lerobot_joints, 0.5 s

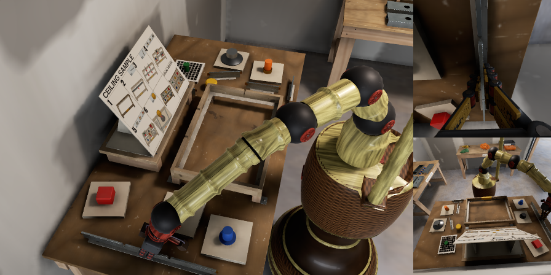R joints -47 35 50 30 -19 52 57, 636 553 855, 34 0 -94, -1 100 0, 5. Torso joints 163. Base. Camera 281 985 1978, 21 -63 -75, -96 -29 -2
{"j1.pos": -47.3, "j2.pos": 34.6, "j3.pos": 50.2, "j4.pos": 30.1, "j5.pos": -18.6, "j6.pos": 52.3, "j7.pos": 56.7, "grip.pos": 3, "t1.pos": 163.5, "forward.pos": 0.0, "left.pos": 0.0, "turn_left.pos": 0.0}

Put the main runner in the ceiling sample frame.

{"j1.pos": -45.4, "j2.pos": 21.6, "j3.pos": 52.3, "j4.pos": 37.7, "j5.pos": -16.0, "j6.pos": 53.3, "j7.pos": 47.5, "grip.pos": 0, "t1.pos": 163.6, "forward.pos": -0.1, "left.pos": 0.2, "turn_left.pos": 0.0}
